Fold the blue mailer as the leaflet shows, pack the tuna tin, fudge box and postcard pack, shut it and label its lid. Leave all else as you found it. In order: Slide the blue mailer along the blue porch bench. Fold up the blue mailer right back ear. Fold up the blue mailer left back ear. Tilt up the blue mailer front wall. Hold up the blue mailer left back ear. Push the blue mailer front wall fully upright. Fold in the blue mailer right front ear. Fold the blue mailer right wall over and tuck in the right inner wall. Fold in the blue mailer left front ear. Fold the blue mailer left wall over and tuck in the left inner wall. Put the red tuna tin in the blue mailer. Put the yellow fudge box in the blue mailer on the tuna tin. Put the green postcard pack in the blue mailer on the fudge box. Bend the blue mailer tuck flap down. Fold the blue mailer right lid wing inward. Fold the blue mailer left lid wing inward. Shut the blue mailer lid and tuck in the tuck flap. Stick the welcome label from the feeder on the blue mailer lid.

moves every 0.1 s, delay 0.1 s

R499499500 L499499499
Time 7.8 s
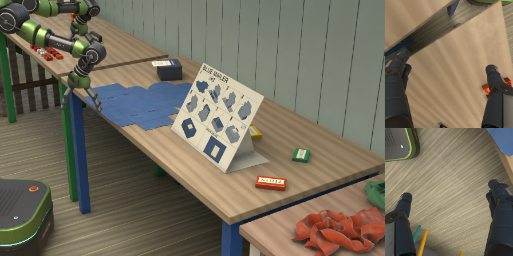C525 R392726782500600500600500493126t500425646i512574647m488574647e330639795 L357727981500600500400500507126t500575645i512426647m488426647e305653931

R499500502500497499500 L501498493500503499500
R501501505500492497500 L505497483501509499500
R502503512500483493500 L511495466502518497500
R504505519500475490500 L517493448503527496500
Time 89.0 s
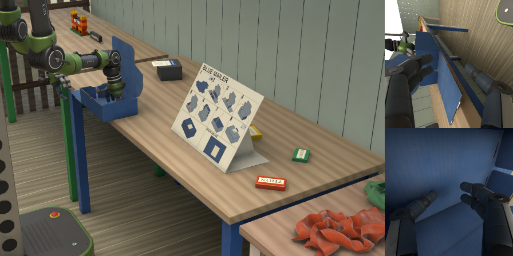C525 R417743834484585550448450569039t500472645i512527647m488528647e371664749 L355748878556534425479594527055t500537646i512465646m488465647e314663846

L500501500501500501500
Rt500473501
hold
L502501501t500496500i500504500m500504500
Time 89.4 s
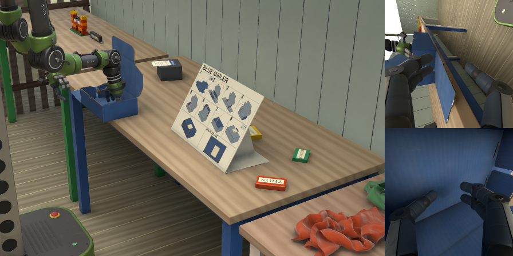C525 R417743834484585550448450569039t500471646i512527647m488528647e371664749 L354749879556535425478594528055t500537646i512465646m488465647e314664846

L508504504500499500500t500488500i500512500m500512500
L516506509500497500500t500494500i500504500m500504500
L526505514500495500500t500492498i500506499m500506499
L532501518500494500500t500496500i500503500m500503500
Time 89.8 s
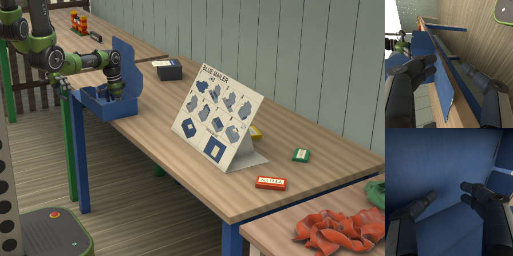C525 R417743834484585550448450569039t500471646i512527647m488528647e371664749 L357750880557535426478594528040t500529646i512472646m488472647e315663849

L528491516499496499500t500494498i500504499m500505499
L520480512497498498500t500486496i500511498m500511498
L512470506495501496500t500498500i500501500m500502500
L508464502493502494500t500492498i500506499m500507499
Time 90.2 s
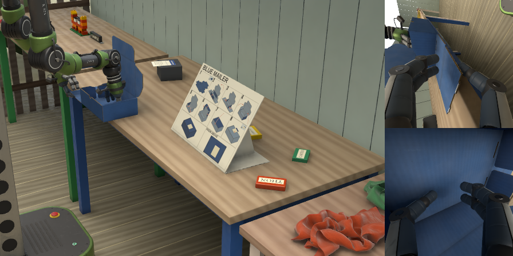C525 R417743834484585550449450569039t500471646i512527647m488528647e371664749 L365747885561533428478594525022t500518643i512479645m488479645e316663853

L510456498490504492500t500507503i500497502m500497502
L514451494488505491500t500506502m500498501
Rt500473501 L521448488486506489500t500508502i500497501
L526450481485506489500t500504501
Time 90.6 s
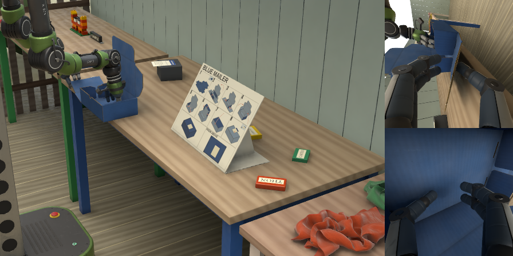C525 R417743834484585550448450569039t500471646i512527647m488528647e371664749 L368732884560520423487598516030t500525646i512478647m488478647e316663852

L532455475484506489500m500499500
L536462470484506489500
L539471466484506489500t500498500
L540480463484505489500
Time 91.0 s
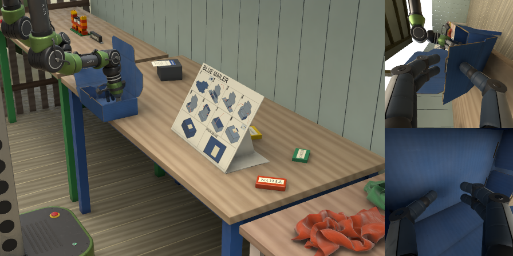C525 R417743834484585550448450569039t500471646i512527647m488528647e371664749 L378717876555499417500600499034t500528646i512477646m488477647e318663851

L536487466485504490500t500497500
L529494471487502492500
L517506483491501495500t500498499
L507517494495500497500t500498499
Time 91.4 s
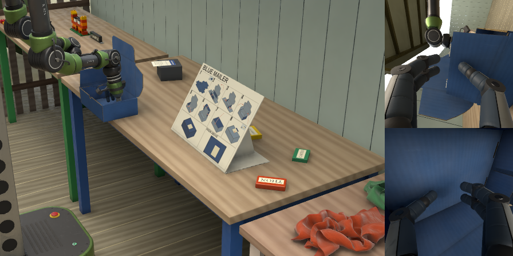C525 R417743834484585550449450569039t500471646i512527647m488528647e371664749 L389713866550480416510598483031t500525646i512477646m488477647e321663853

L501528503500500500500
L498536505505500503500
L499538504512500507500t500502500
L500537501518500511500t500503501
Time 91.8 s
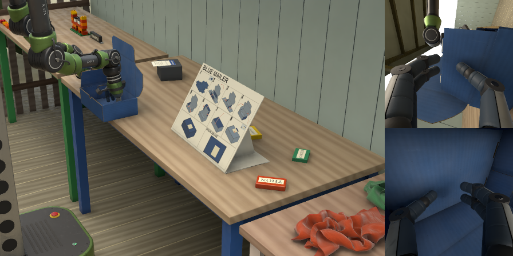C525 R417743834484585550449450569040t500471646i512527647m488528647e371664749 L389723866550482416509598484026t500521644i512477646m488477647e325661860

L502529496524500514500t500504501
L504520493527500515500t500507502
L505511491528500515500t500507502
L505505490529499514500t500507502
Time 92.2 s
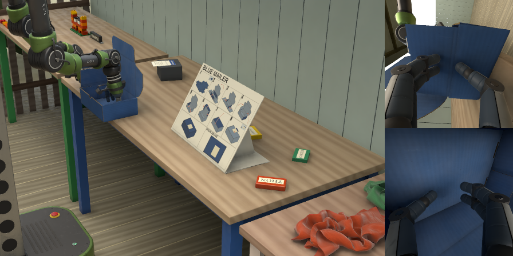C525 R417743834484585550448450569040t500471646i512527647m488528647e371664749 L389731866551513415494599512029t500522645i512477646m488475647e320663851

L505502490529499514500t500506502
L505502489528499514500m500504499
L505505490526499513500t500497499m500503499
L505509491525498512500t500492497i500505499m500505498
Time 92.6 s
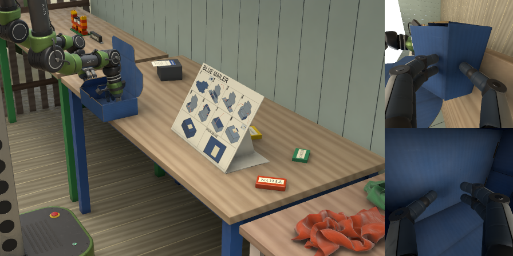C525 R417743834484585550448450569040t500471646i512527647m488528647e371664749 L390733864548542423481591538035t500528647i512475646m488475647e312664840

L504509492525498512500m500504499
L504507492527498513500t500495499
L504505491528498514500t500498500
L505504491529497514500i500505500m500503500
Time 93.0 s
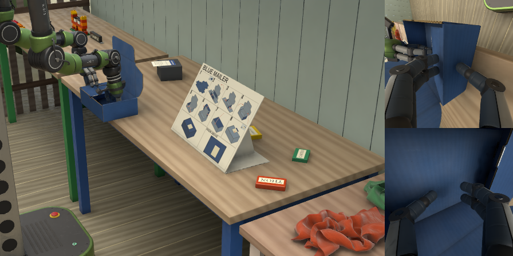C525 R417743834484585550448450569040t500471646i512527647m488528647e371664749 L391735862541568439469573560027t500520644i512476646m488477646e306663836

L505506491529497514500i500504500
L505507492529497514500
L505509492529497514500
L505511493529497514500i500505499
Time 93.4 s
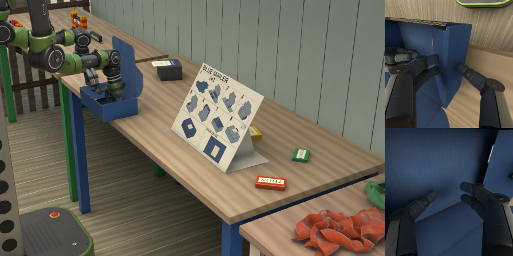C525 R417743834484585550448450569040t500471646i512527647m488528647e371664749 L392737861530589465458545579027t500521644i512476646m488478646e304663838

L505513494528496513500
L505514495526496511500i500504499
Rt500474501 L504511497518497508500i500502500m500501500
L503506498510499504500t500498500i500501500
